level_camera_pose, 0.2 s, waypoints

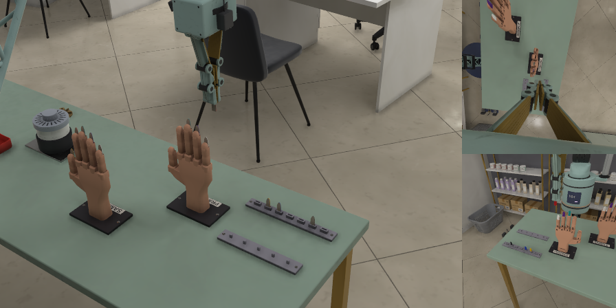R -68 693 1271, 1 100 0, 58 -1 81, 1. Camera 1869, -2 56 83, 100 3 0
R483673568501600500558499581001

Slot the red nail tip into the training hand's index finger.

R470674572500600500559500581000
